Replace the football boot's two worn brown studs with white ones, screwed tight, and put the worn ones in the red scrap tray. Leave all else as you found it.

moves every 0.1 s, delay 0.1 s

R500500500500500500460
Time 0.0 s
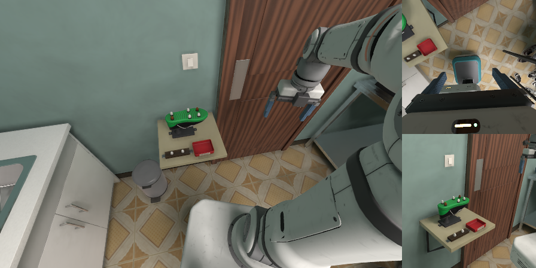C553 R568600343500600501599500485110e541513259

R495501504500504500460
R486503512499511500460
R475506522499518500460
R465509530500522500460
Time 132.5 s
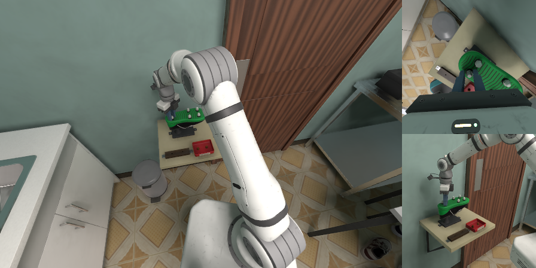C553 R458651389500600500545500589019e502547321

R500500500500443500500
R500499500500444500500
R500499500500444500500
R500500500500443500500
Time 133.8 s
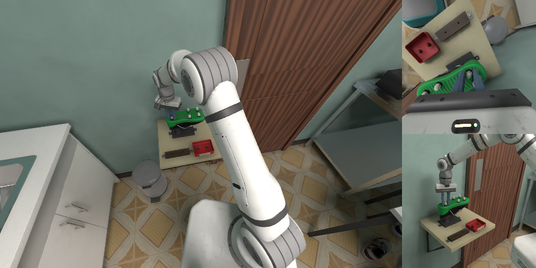C553 R458651389501600500403501523019e501547321

hold
hold
R500500500500502500500
R500500500500512500500
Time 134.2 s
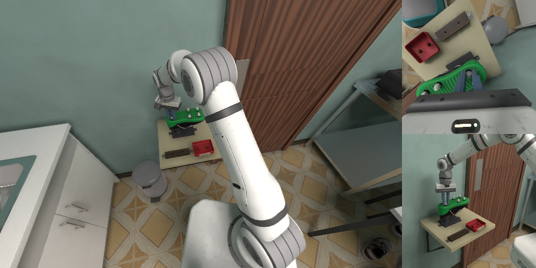C553 R458651389501600500403501523013e501547321

R500500500500524500500
R501500500501538500500
R501500500501549500500
R501500500500554500500
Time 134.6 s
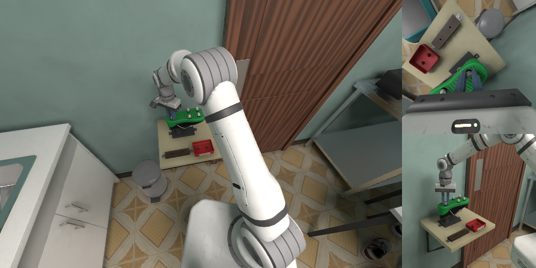C553 R458651389500600500415500553013e501547321

R501500500500555500500
R501500499500556499500
R501500499500556499500
R501500499500555499500
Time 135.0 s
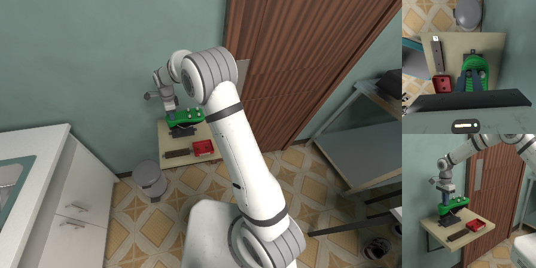C553 R458651389500600500480500598013e502547321

R501500499500555499500
R501500498500555499500
R501500498500555499500
R501500498500555499500
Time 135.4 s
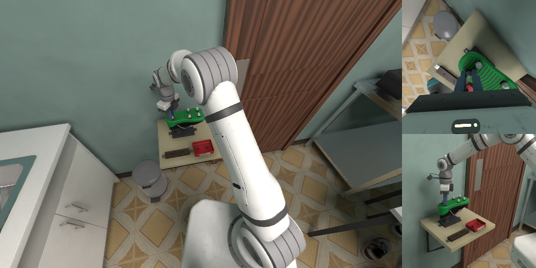C553 R458651389500600501557500582013e501547321

R501500498500556500500
R501500498500556500500
R501500497500555500500
R500500497500555500500
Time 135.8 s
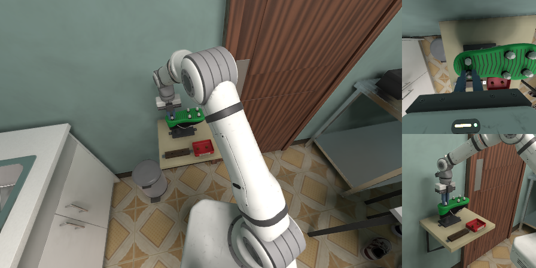C553 R458651389500600501599500514013e502547321

R500500497500555500500
R500500497500555500500
R500500498500555500500
R499500498500555500500
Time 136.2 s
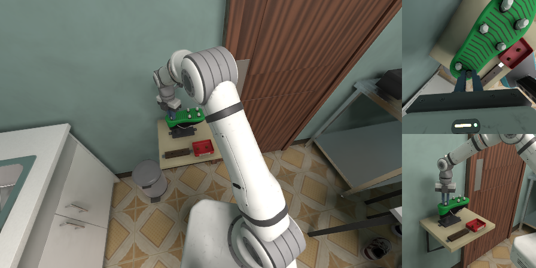C553 R458651389500600500578500438013e502547321

R499500498500555500500
R499500498500556499500
R499500498500556499500
R499500499500555500500
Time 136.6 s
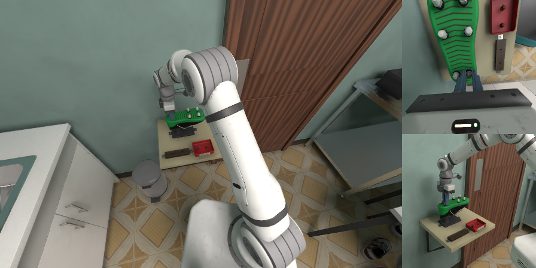C553 R458651389500600500508500400013e502547321

R499500499500553500500
R499500499500544500500
R499500499500532500510
R499500499500518500506
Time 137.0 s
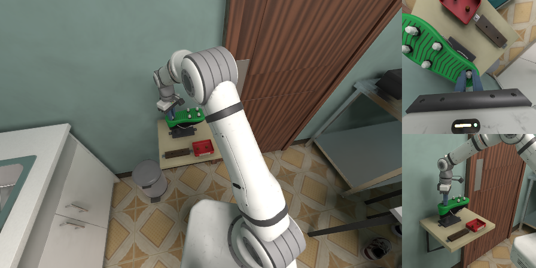C553 R458651389500600500438500421013e502547321

hold
R500500500
hold
hold
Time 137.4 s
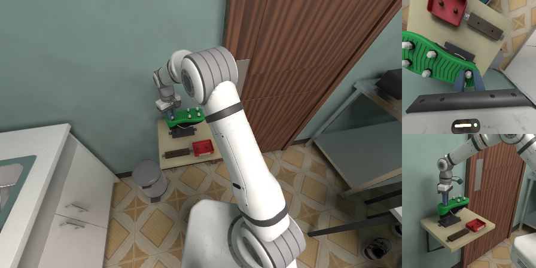C553 R458651389500600500427500432019e501547321

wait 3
R500499500500481500500
R500499500500462500500
R500500500500450500500
R500500500500446500500
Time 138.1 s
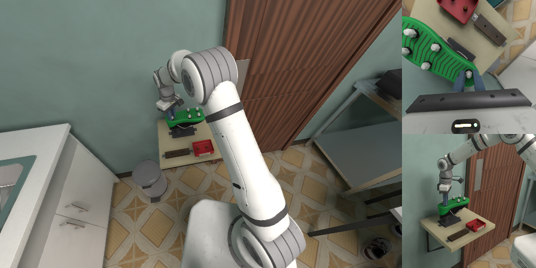C553 R458651389500600500448500415019e502547321

R500500500500444500500
R500499500500443500500
R500499500499443500500
R500500500499444500500
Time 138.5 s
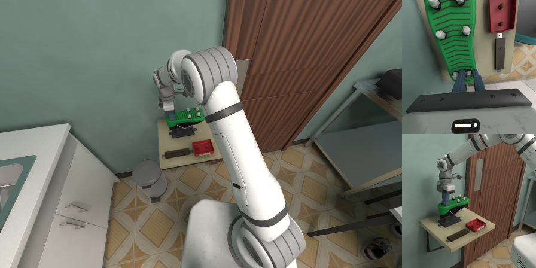C553 R458651389500600500526500403019e501547321

R500500500500444500500
R500500500500443500500
R500499500499443500500
R500500500499443500500
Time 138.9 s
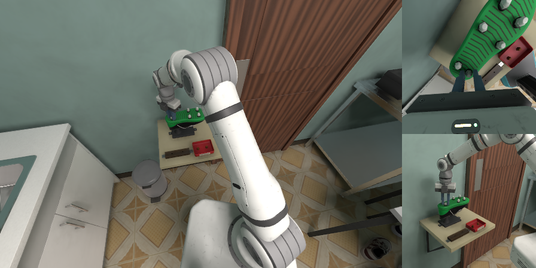C553 R458651389500600501589500454019e501547321

R501500500500444501500
R500500499500444501500
R500499500500443500500
R500500500500443500500
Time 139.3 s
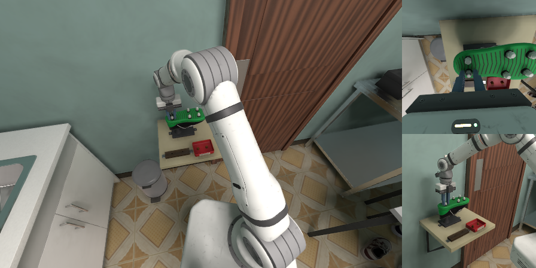C553 R458651389500600500594500535019e502547321

R500500500500443500500
R500500500500443500500
R500500500499444500500
R500500500499444500500
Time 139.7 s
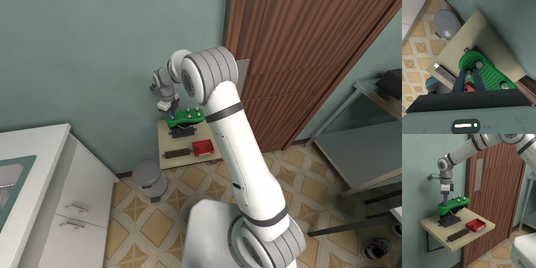C553 R458651389500600500536500593019e502547321

R500500500500443500500
R500499499500443500500
R500499499500444500500
R500499500500444500500
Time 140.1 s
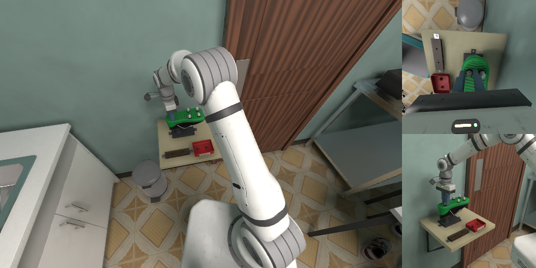C553 R458651389500600500456500590019e501547321

R500500500500447500500
R500500500500455500500
R500500500500473500500
R500500500500490500500
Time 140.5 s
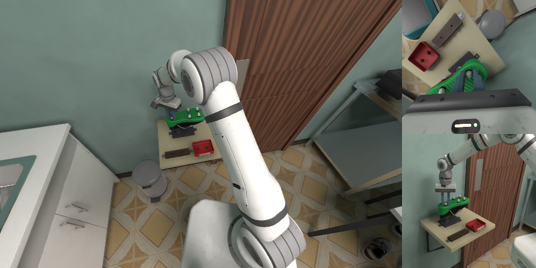C553 R458651389501600500406500535019e501547321

hold
hold
R500500500500500500488
hold
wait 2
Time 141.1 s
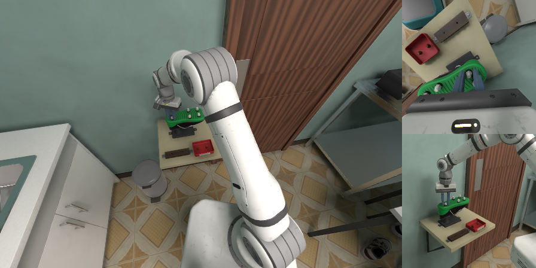C553 R458651389501600500403501526019e501547321

hold
hold
R500499500500503500500
R500499500500519500500
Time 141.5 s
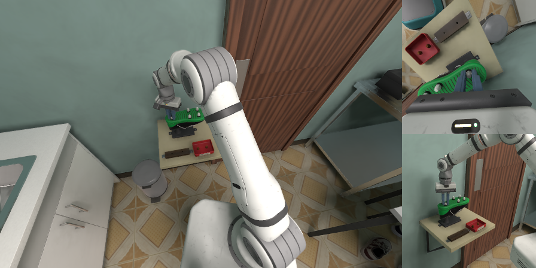C553 R458651389501600500403501526013e501547321

R500499500500537500500
R501499500500549500500
R501500500501554500500
R501500500501556500500
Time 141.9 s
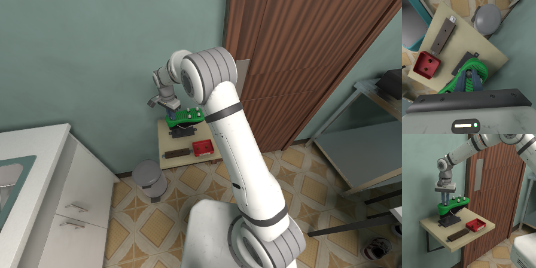C553 R458651389500600500425500567013e501547321

R501500500500556500500
R501500499500557500500
R501500499500557499500
R501500499500556499500
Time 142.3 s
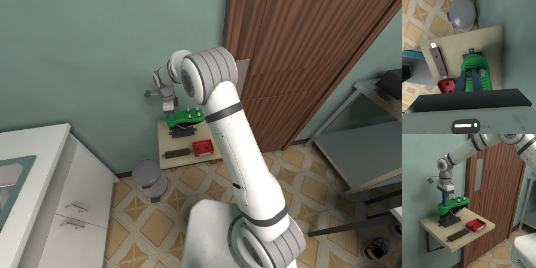C553 R458651389500600500499500600013e502547321

R501500499500556500500
R501500499500557499500
R501500499500557499500
R501500499500557500500
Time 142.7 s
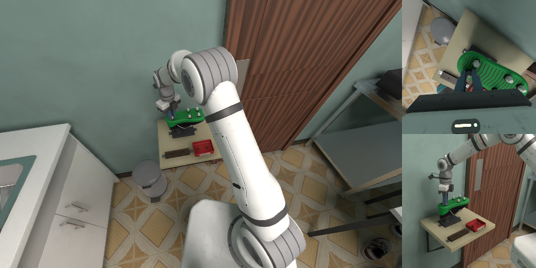C553 R458651389500600500573500568013e501547321

R501500498500557500500
R500500498500556499500
R500500498500556499500
R500500498500557500500
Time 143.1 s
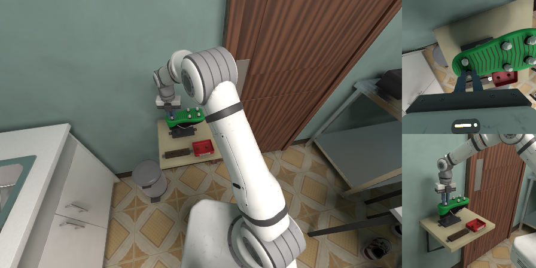C553 R458651389500600500600500492013e501547321

R500500498500557500500
R500500498500556499500
R500500499500556499500
R500500499500557499500
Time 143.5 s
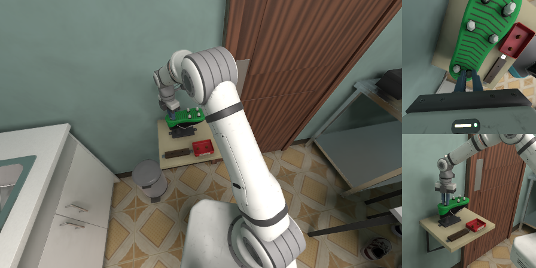C553 R458651389500600500561500421013e502547321

R500500499500557499500
R500500499500557499500
R500500499500556499500
R500500499500552499500
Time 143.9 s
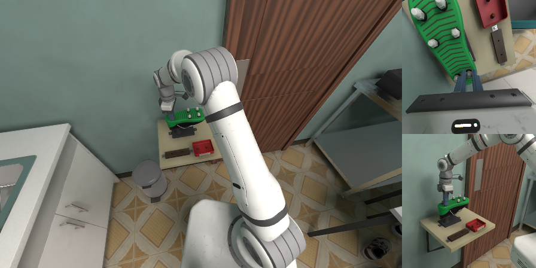C553 R458651389500600500482500402013e502547321

R500500499500545499510
R500500499500528499506
hold
hold
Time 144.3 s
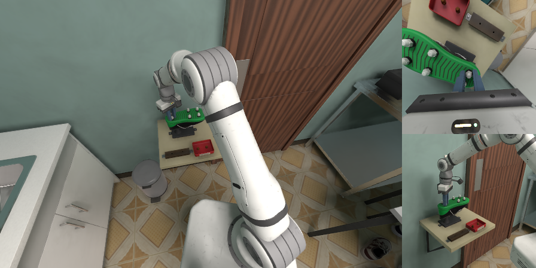C553 R458651389500600500428500431021e501547321

hold
hold
R500499500500480500500
R500499501500460500500
R500499500500449501500
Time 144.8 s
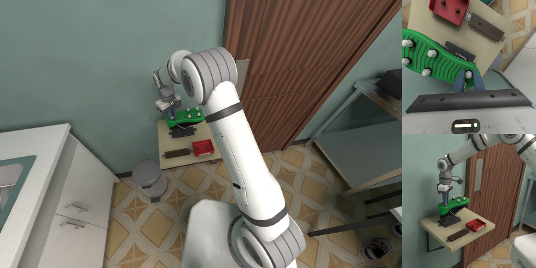C553 R458651389501600500435500424019e501547321

R500500500500446501500
R500500500500444500500
R500500500500443500500
R500500500499443500500
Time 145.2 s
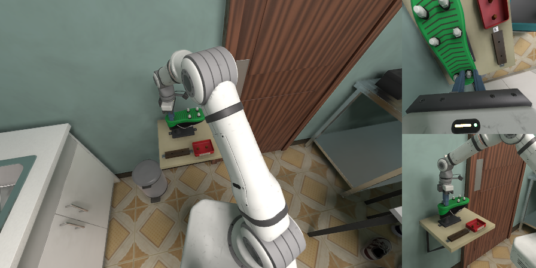C553 R458651389500600500507500400019e501547321

R501499500499443500500
R500500500500443500500
R500499500500444500500
R500499500500444500500
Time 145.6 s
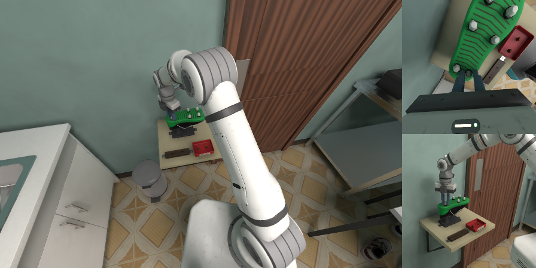C553 R458651389500600500579500438019e501547321

R500500500499443500500
R500500499499443500500
R500500500499444500500
R500499500500444501500
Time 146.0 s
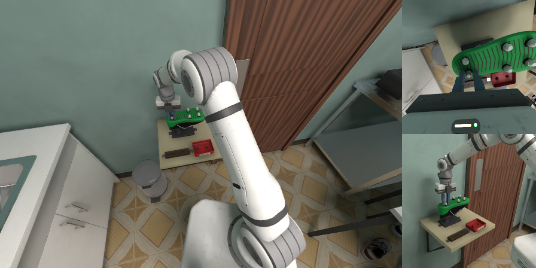C553 R458651389501600500599499517019e501547321

R500500500500443501500
R500500500500443500500
R500500500500443500500
R500500500500443500500
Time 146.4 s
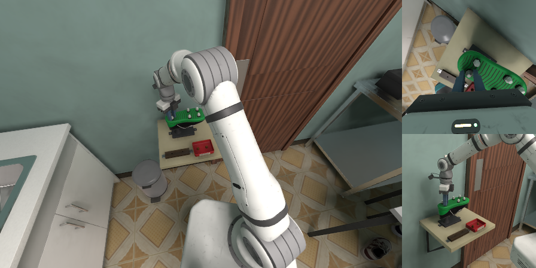C553 R458651389500600500554500584019e501547321

R500499500500444500500
R500500499500444500500
R500500499500443500500
R500500500500443500500
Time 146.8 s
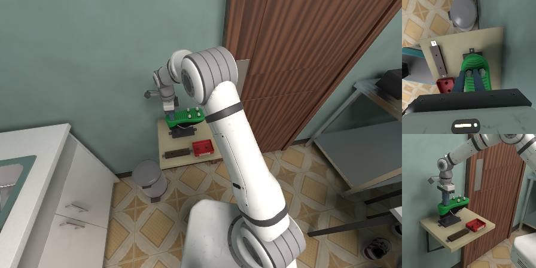C553 R458651389500600500474500597019e502547321

R500500500499444500500
R500500500499447500500
R500499500500453500500
R500499500500471500500
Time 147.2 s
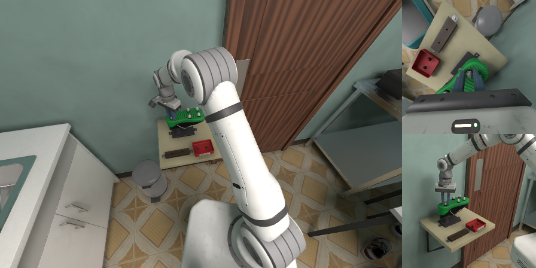C553 R458651389500600500412500547019e501547321

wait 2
R500500500500500500500
hold
R500500500500500500487
hold
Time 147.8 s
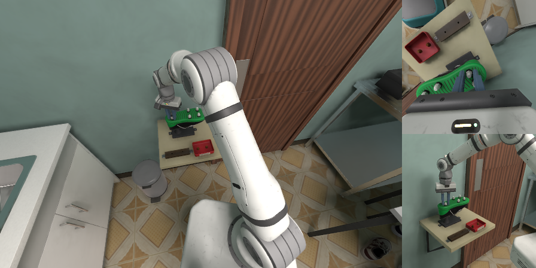C553 R458651389501600500403501523019e501547321

hold
hold
R501499499500503500500
R501499499500515500500
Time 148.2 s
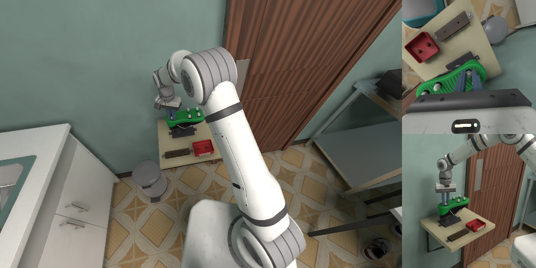C553 R458651389501600500403501523013e501547321

R501500499501529500500
R501500500501542500500
R501500499500552500500
R501500499500556500500
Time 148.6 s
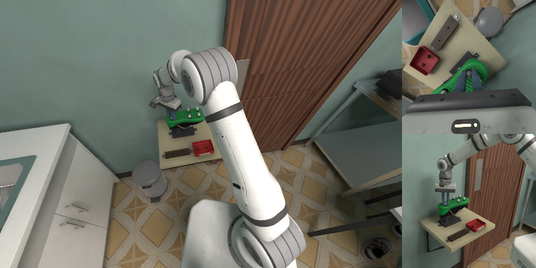C553 R458651389500600500418500558013e501547321

R501500499500557499500
R501500499500557499500
R501500499500557499500
R501500499500557499500
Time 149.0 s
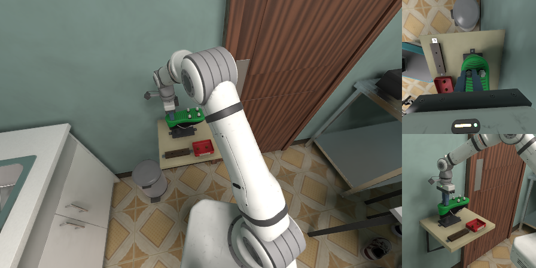C553 R458651389500600500487500599013e502547321

R501500499500558499500
R501500499500558499500
R501500499500557499500
R501500499500557499500
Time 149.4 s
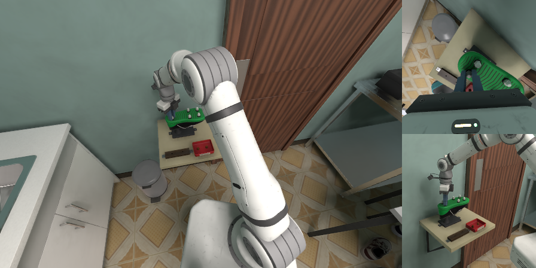C553 R458651389500600500565500576013e502547321

R501500499500557499500
R501500499500557499500
R501500499500557499500
R501500499500557500500
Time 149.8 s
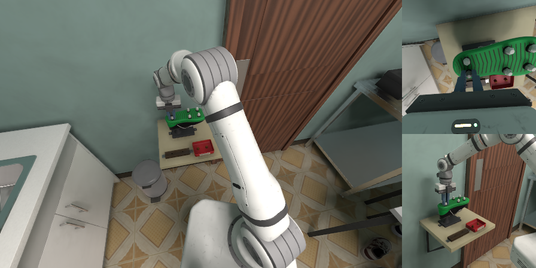C553 R458651389500600500600500504013e502547321

R500500499500557500500
R500500499500558500500
R500500499500558500500
R500500499500557499500
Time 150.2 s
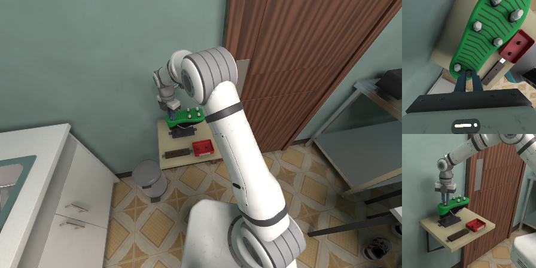C553 R458651389500600500569500428013e501547321

R500500499500555499500
R500500499500548500500
R500500499500538500500
R500500499500527499500
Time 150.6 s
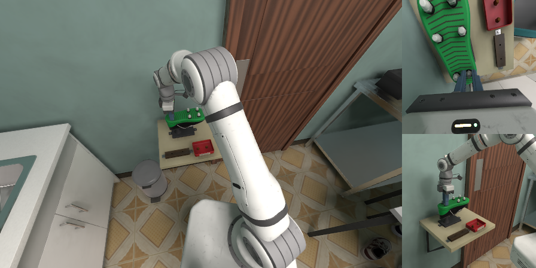C553 R458651389500600500498500400013e502547321

R500500499500518499500
R500500499500514500500
R500500499500514500500
R500500499500514499500
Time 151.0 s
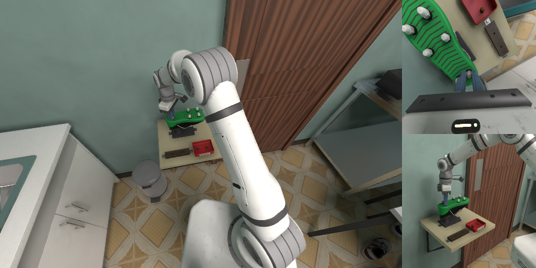C553 R458651389500600500467500406013e502547321

R500500499500513499500
R500500499500513500500
R500500499500514500500
R500500499500514499500
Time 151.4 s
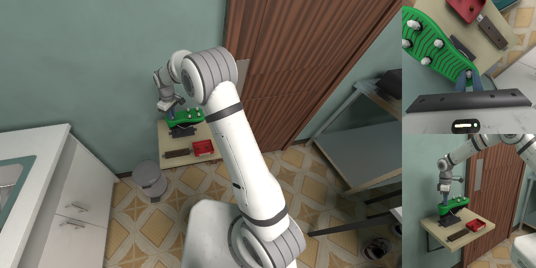C553 R458651389500600500448500414013e502547321

R500500499500513500500
R500500500500499500500
hold
hold
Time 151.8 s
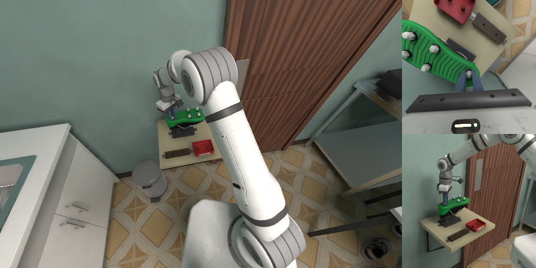C553 R458651389500600500439500421013e501547321

hold
hold
R500500500500508500500
R500500500500514500510
R500500500500511500506
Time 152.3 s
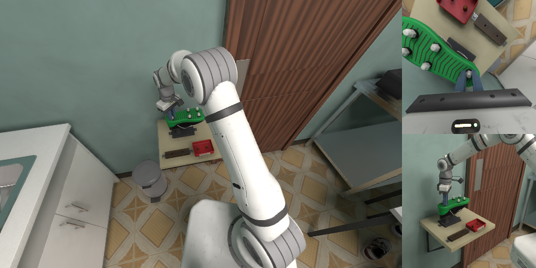C553 R458651389500600500437500422013e501547321

hold
hold
hold
R500499499
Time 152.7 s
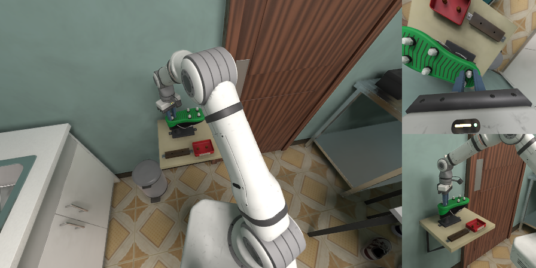C553 R458651389500600500430500428019e501547321

hold
hold
hold
R500491500
R500480499
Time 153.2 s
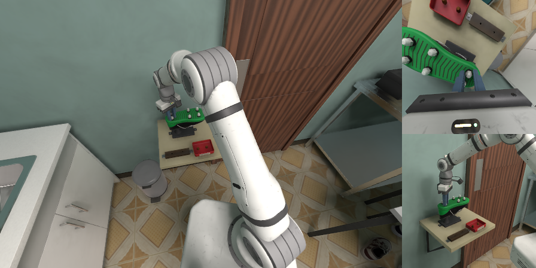C553 R458651389500600500430500428019e501547321

R500468495
R498463490500500500540
R496463481500500500540
R496468474500500500540
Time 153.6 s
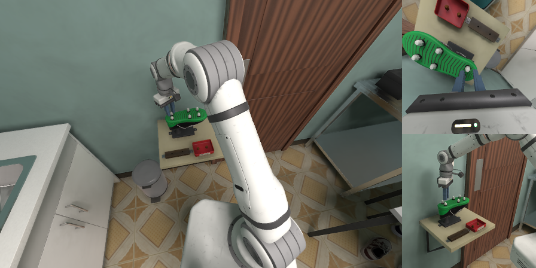C553 R458639387500600500430500428019e503542316

R497477475500500500540
R497486482499500500534
R498494491
hold
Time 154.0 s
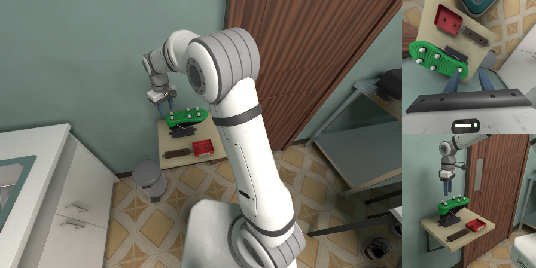C553 R457629378500600500430500428049e506534308

hold
hold
hold
hold
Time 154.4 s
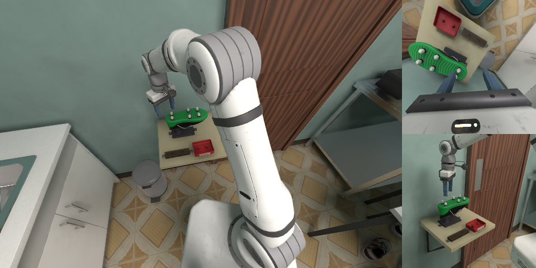C553 R456629377500600500430500428065e506534307

hold
hold
hold
hold
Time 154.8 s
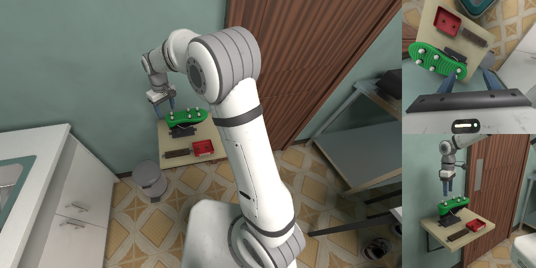C553 R456629377500600500430500428065e506534308

hold
hold
hold
hold
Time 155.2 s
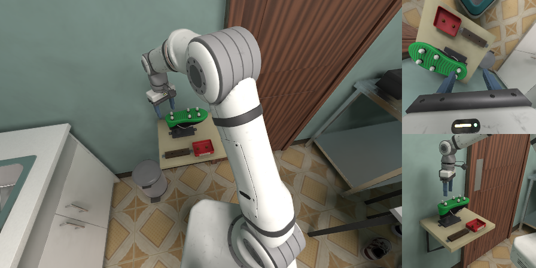C553 R456629377500600500430500428065e506534308

done
